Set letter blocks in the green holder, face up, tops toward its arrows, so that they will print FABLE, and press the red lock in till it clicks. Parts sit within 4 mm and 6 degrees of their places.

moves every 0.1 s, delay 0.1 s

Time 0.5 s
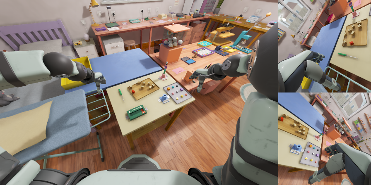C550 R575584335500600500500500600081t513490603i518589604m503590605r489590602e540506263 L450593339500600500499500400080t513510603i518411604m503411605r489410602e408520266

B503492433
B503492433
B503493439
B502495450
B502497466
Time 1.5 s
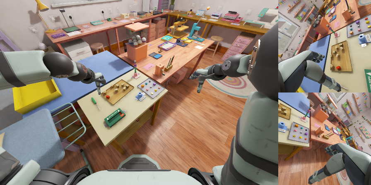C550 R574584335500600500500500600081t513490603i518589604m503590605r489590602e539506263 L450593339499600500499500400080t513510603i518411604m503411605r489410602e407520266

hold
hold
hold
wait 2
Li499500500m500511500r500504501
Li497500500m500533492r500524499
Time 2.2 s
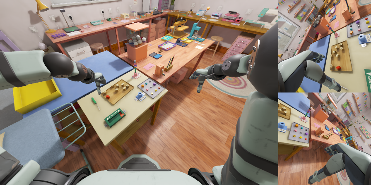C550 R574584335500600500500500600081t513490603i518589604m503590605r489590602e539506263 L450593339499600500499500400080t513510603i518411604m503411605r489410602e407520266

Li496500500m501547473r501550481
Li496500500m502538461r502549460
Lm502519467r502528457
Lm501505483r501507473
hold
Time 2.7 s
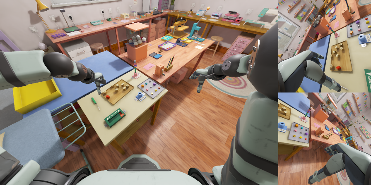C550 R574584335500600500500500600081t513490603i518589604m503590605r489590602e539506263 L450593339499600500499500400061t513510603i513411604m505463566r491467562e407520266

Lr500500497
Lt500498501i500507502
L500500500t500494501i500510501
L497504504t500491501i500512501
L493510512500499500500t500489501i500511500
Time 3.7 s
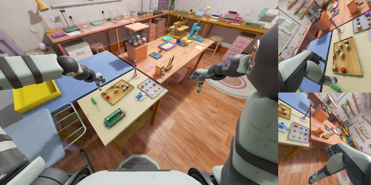C550 R574584335500600500500500600081t513490603i518589604m503590605r489590602e539506263 L442605354500600499502499400033t513495605i513434605m505464563r491467556e407526274

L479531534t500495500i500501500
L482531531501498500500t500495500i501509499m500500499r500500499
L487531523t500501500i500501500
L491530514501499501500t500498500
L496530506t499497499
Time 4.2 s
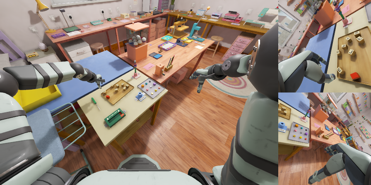C550 R574584334500600500500500600081t513490603i518589604m503590605r489590602e539506262 L433622369500600500505500400023t513488605i513440605m505464562r491467555e410538286

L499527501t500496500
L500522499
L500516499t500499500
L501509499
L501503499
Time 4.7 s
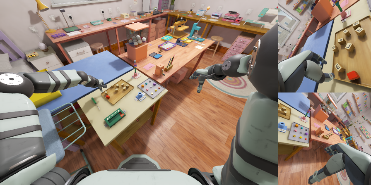C550 R574584334500600500500500600081t513490603i518589604m503590605r489590602e539506262 L432634371500600500506500400021t513484605i513438605m505464562r491467555e411545291

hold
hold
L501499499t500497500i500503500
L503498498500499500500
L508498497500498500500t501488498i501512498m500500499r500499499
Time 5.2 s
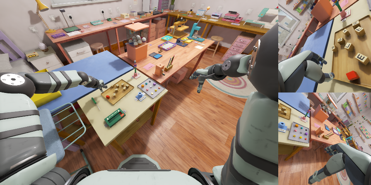C550 R574584334500600500500500600081t513490603i518589604m503590605r489590602e539506262 L433635371500600500506500400019t513483604i513439605m505464562r491467555e411546291

L516498496500497500500t500499500i500502500m500500501r500500501
L519498496500496500500t500496499i500505499m500500501r500500501
L514499496t499503501i499496501
L508501497
L503502498500499499500
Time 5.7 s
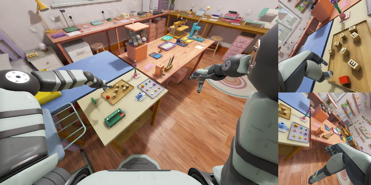C550 R574584334499600500500500600081t513490603i518589604m503590605r489590602e538506262 L439635369500600500511500401012t513478604i513443605m505464562r491466556e415545293

Lt500501500i500499500
hold
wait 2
Li500499500
L501499499t500504500i500496500
L504498498
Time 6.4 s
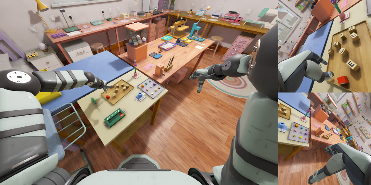C550 R574584334500600500500500600081t513490603i518589604m503590605r489590602e539506262 L440635369501600500512500401015t513480604i513441605m505464563r491466556e415545293

L513496495500499501500
L523494491500498501500
L530496489
L530500489500498500500
L522502492
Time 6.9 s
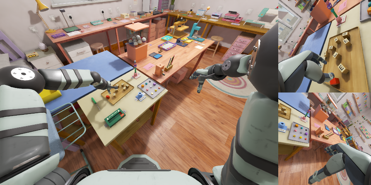C550 R574584334500600500500500600081t513490603i518589604m503590605r489590602e539506262 L449634366500600500513500401020t512484604i513438606m505464563r491466556e419543294

L511502495500499500500
L504500497
hold
L500499499
hold
hold
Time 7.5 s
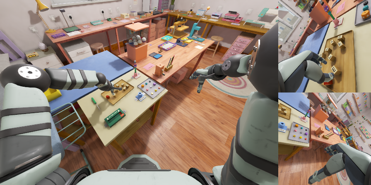C550 R574584334500600500500500600081t513490603i518589604m503590605r489590602e539506262 L454635364500600500515500401020t512484604i513438606m505464563r491466556e423542296

L500504499
L501510499
L501516499
L500520499501500501500t500498500i500501500
L500516499t500495500i500505500
L500510499t500495500i500508500
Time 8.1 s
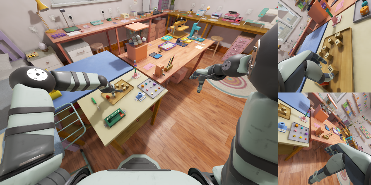C550 R574584334500600500500500600081t513490603i518589604m503590605r489590602e539506262 L454641364500600500515500401020t512483604i513438606m505464563r491466556e424546298

Lt500495500i500506500
Lt500496500i500506500
Lt500498500i500502500
Lt500497499i500505498m500500499r500500499
Lt501492498i501509497m500500498r500500498
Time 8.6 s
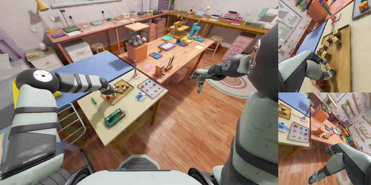C550 R574584334500600500500500600081t513490603i518589604m503590605r489590602e539506262 L454644364499600501515501401011t513478605i513445606m505464563r491466556e425548299

L500498499t501489497i502512496m500500497r500500497
L500495499i502510497m500500497
L500486498t501489497i502511497m500500497r500500498
L501476498t501489497m500500497r500500498
L501472495500504500500r500500498
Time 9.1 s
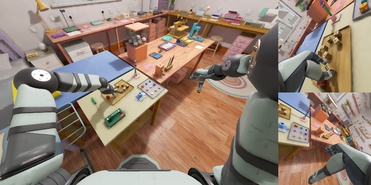C550 R574584334500600500500500600081t513490603i518589604m503590605r489590602e539506262 L454641364499600501515501401010t513477604i513446605m505463559r491466552e424546298

L501474492500509500500m500500497r500500498
L500482488500515500500
L500491486500518501500m500500498r500499498
L500498485500519501500m500500498r500499498
L501500485500520501500
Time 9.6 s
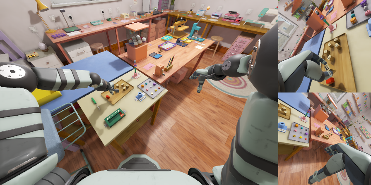C550 R574584334500600500500500600081t513490603i518589604m503590605r489590602e539506263 L454631359498600501492501400010t513477604i513446605m506463555r491466549e416538290

L501500484500520501500
L501499484501520501500m500499499r500499499
L502499485501520500500
L501499485500520500500
L501499485500519501500
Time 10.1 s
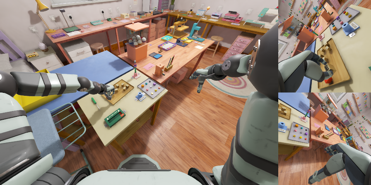C550 R574584334500600500500500600081t513490603i518589604m503590605r489590602e539506263 L454631352498600503461502408010t513477604i513446605m506462553r491465548e409538286

L501500484500519502500
L502499485500520502500
L501499485500520501500
L501499485500520501500
L501500485500519501500
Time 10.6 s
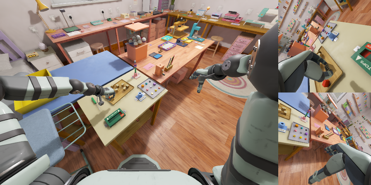C550 R574584335500600500500500600081t513490603i518589604m503590605r489590602e539506263 L455631345496600504431500428010t513477604i513446605m506462553r491464547e404538282

L501499485500519502500
L501499484500520502500
L502499485499520502500
L502499485499520501500
L501499485500519502500
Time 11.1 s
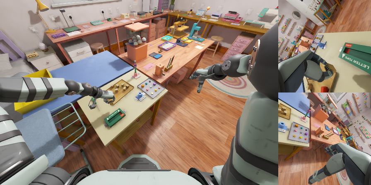C550 R574584335500600500500500600081t513490603i518589604m503590605r489590602e539506263 L455631337495600505410498457010t513477604i513446605m506462553r491464547e403537280

L501499485500519502500
L501500485499520502500
L501500485499520502500
L501499485500519502500
L501499485500519502500
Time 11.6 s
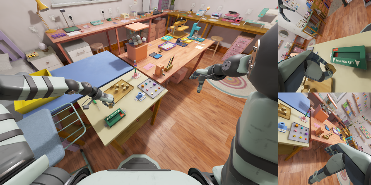C550 R574584335500600500500500600081t513490603i518589604m503590605r489590602e539506263 L455631330494600506400495492010t513477604i513446605m506462553r491464547e405535280

L501499485499520502500
L501499485499520502500
L501499485499519502500
L501499485499519503500
L501499485499519503500
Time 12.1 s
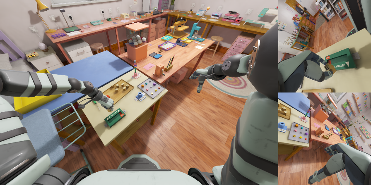C550 R574584335500600500500500600081t513490603i518589604m503590605r489590602e539506263 L455631323493599507404491527010t513477604i513446605m506462553r491464547e410532282

L501499485499519502500
L501499485499520502500
L501499485499520503500
L501501486499518503500
L501504487499516502500
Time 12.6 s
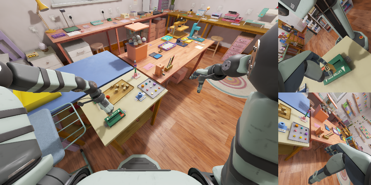C550 R574584335500600500500500600081t513490603i518589604m503590605r489590602e539506263 L455631315491599508420488559010t513477604i513446605m506462553r491464547e420527284

L501510491499511501500
L500516495500506501500
L500515498
L500509499
L500503499500500500500
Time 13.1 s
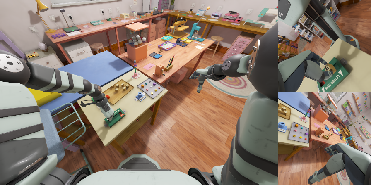C550 R574584335500600500500500600081t513490603i518589604m503590605r489590602e539506263 L455637311491599509432487572010t513477604i513446605m506462553r491464547e426528288

L500501499
hold
L500500499
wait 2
Lt502489497i501511497r500499499
L500500497
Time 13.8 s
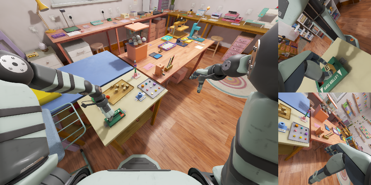C550 R574584335500600500500500600081t513490603i518589604m503590605r489590602e539506262 L455638311491599509432487572010t513477604i513446605m506462553r491464547e426529289

L500502496500500499500
L500504495501500498500
L500504495501499498500
L500504496
L501504496
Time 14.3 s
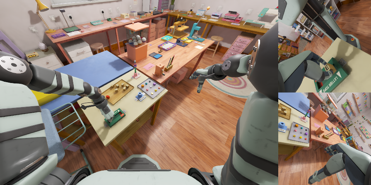C550 R574584335500600500500500600081t513490603i518589604m503590605r489590602e539506263 L455639310493599510431488572010t514477604i513446605m506462553r491463547e424530289

L501504497498500498500
L499504499496500496500
L497504500495500495500
L496504500494500495500
L497504500495500495500t500494499i501506499
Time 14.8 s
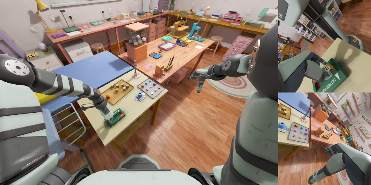C550 R574584335500600500500500600081t513490603i518589604m503590605r489590602e539506262 L455642309497600505431495572010t513477604i513447605m506462553r491463547e422533290

L499503500t500499500i500501500
L500502499499500499500t500501500i500500499
Li500500499
L500500499t500501500i500499500
Lt501501500
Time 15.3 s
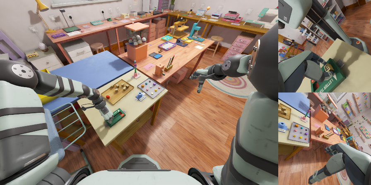C550 R574584334500600500500500600081t513490603i518589604m503590605r489590602e539506262 L454643309502600499431502572013t513479604i513445605m506462553r491463547e420537292

Lt501504500i500496500
Li500497500
Lt500502500i500496500m500501503r500501503
L501499498t499500500m500501506r500501504
Lm500501506r500501504
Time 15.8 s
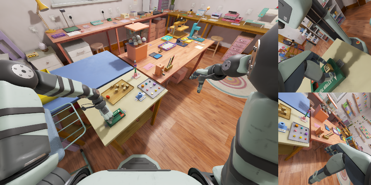C550 R574584335500600500500500600081t513490603i518589604m503590605r489590602e539506262 L454643309502600499431502572018t514483604i512441605m506463553r491464547e420537292

Lm500500505r500501505
L500499499m500500504
Lr500501504
Lt500501500i500499500
L500498499t500502500i500498500
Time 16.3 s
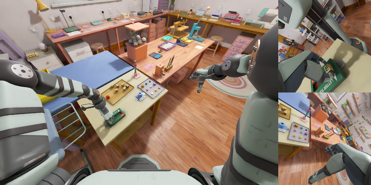C550 R574584335500600500500500600081t513490603i518589604m503590605r489590602e539506262 L454643309502600499431502572018t513482604i513439605m506464562r491466555e420537292

L500495499
L501486500
L501476502500499500500
L501475510500495500500
L500479520500490500500
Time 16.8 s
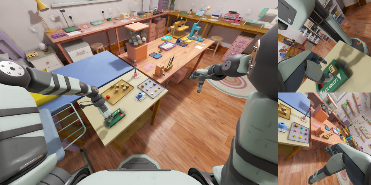C550 R574584334500600500500500600081t513490603i518589604m503590605r489590602e539506262 L454636310502600500430502571021t513484604i513437605m506464562r491466555e420533289

L500488531500485500500
L499495538500482500500
L500499541500481500500
L500500542500481500500
L500500541500480501500
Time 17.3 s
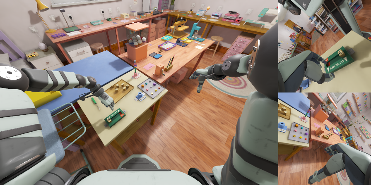C550 R574584335500600500500500600081t513490603i518589604m503590605r489590602e539506262 L455632329502600500412502548021t513484604i513437605m506464562r491466555e416537289

L500499541500480501500
L501499541501480501500
L501499542501481500500
L501499542501481500500
L500499541501480501500
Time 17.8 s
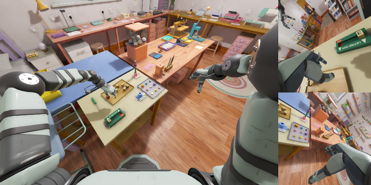C550 R574584334500600500500500600081t513490603i518589604m503590605r489590602e539506262 L455632351501600500401501514021t513484604i513437605m506464562r491466555e416548295

L500499541501480501500
L500500541501481501500
L501504538501483501500
L501509532501485501500
L501509521501489500500
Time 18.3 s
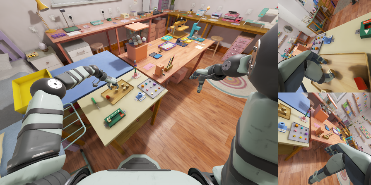C550 R574584334500600500500500600081t513490603i518589604m503590605r489590602e539506262 L455634374500600500403500477021t513484604i513437605m506464562r491466555e425562302

L500505510501494500500
L500501502
hold
hold
hold
L501499499500500500500
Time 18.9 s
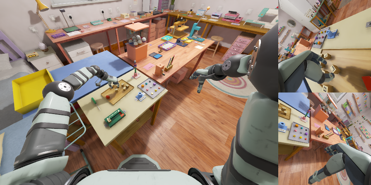C550 R574584334500600500500500600081t513490603i518589604m503590605r489590602e539506262 L455636377500600500404500472021t513484604i513437605m506464562r491466555e426565303

L502504499
L503509498500499500500
L503515498
L502517498t500499500i500502500
L501514498t500495500i500505500
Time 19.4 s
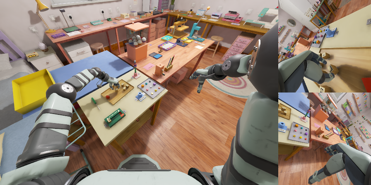C550 R574584334500600500500500600081t513490603i518589604m503590605r489590602e539506262 L456641377500600500404500471021t513484604i513437605m506464562r491466555e427568303

L500508499t500492500i500509500
Lt500490500i500506500
Lt500496500i500506500
L500499498500500500500t500500499i500503499
L500499498t500496499i501508498m500500499r500500499
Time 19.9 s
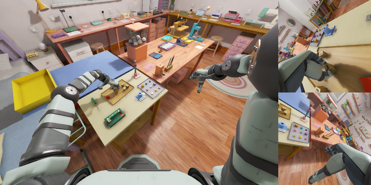C550 R574584334500600500500500600081t513490603i518589604m503590605r489590602e539506262 L456644377500600500404500471011t513478605i512444606m506464562r491466555e428572304

Lt501491497i502511496m500500497r500500497
L501497498t501489497i502511497
L501494498t501488497m500500497
L500484498500499500500m500500497r500500498
L500474496500498500500r500500498
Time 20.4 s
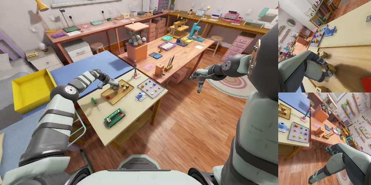C550 R574584334500600500500500600081t513490603i518589604m503590605r489590602e539506262 L456643377500600500404500471010t513477604i513446605m506463558r491466553e428571304

L500471491500494500500i501511497m500500497r500500498
L501474486500490500500
L501483481501485500500m500500498r500499498
L502493478501481500500
L502499477501479500500m500499498r500499498
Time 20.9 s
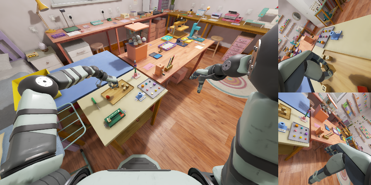C550 R574584334499600500500500600081t513490603i518589604m503590605r489590602e539506262 L456631372499600501411500455010t513477604i513446605m506463555r491465550e420555299

L503500477501480500500
L502500477501480501500
L502500477501480501500r500499499
L502500477501480500500
L502500477501480500500
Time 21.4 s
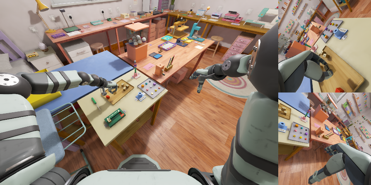C550 R574584334500600500500500600081t513490603i518589604m503590605r489590602e539506262 L457631360498600502433500426010t513477604i513446605m506462553r491464548e410545290

L502499477501480500500
L503499477501480500500
L502499477501480500500
L502500478501480501500
L502499478502479501500
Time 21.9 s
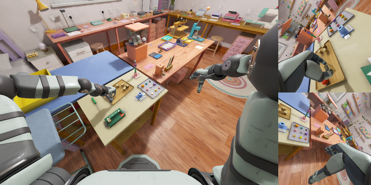C550 R574584335500600500500500600081t513490603i518589604m503590605r489590602e539506263 L457631349497600504464502407010t513477604i513446605m506462553r491464547e407540286

L502499477502479500500
L502499477502480500500
L502500478501480500500
L502500478501479500500
L502499477502479500500
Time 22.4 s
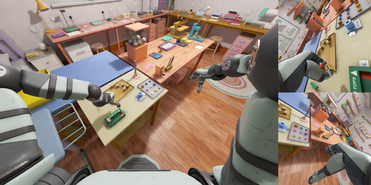C550 R574584335500600500500500600081t513490603i518589604m503590605r489590602e539506263 L458631337495600505500505400010t513477604i513446605m506462553r491464547e416535288

L501499477503479500500
L501499478502479500500
L501499478502479499500
L501499477503479499500
L501499477503479499500
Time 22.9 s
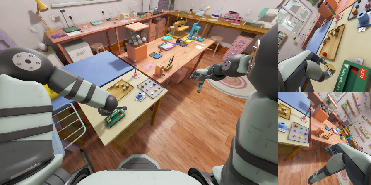C550 R574584335500600500500500600081t513490603i518589604m503590605r489590602e539506263 L458631325493599507539509409010t513477604i513446605m506462553r491464547e440530293

L502499478502479500500
L501501479502481500500
L501504481503483499500
L500511487502488499500
L500516493501493500500
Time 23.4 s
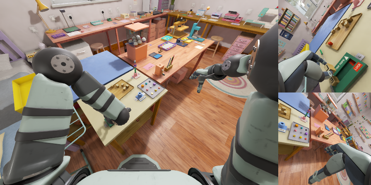C550 R574584335499600500500500600081t513490603i518589604m503590605r489590602e538506263 L458632316492599509564512424010t513477604i513446605m506462553r491464547e454531294

L499514497
L499509499
hold
L500501499
hold
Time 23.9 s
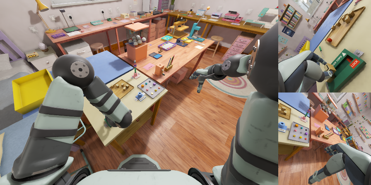C550 R574584335499600500500500600081t513490603i518589604m503590605r489590602e538506263 L458638315491599509567512427010t513477604i513446605m506462553r491464547e459536297

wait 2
L499501498
L499502496
L499503495
L499503495e507501499
L499503495e509500498
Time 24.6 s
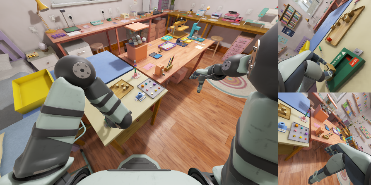C550 R574584335499600500500500600081t513490603i518589604m503590605r489590602e539506263 L458639314491599509567512427010t513477604i513446605m506462553r491464547e460537297

L500503496e509501498
L501504496e508502499
L499505498498500498500e497500501
L497505499495500496500
L496505500494500494500
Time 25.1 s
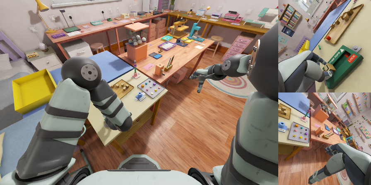C550 R574584335499600500500500600081t513490603i518589604m503590605r489590602e538506263 L458641312492599508567511427010t513477604i513446605m506462553r491464547e463537296

L497504500494500494500t502491498i502510497
L498503500496500496500t501496499i501505499
L499502499498500498500t499500500i500499500
Lt499500500
L500501499t500501500i500499500
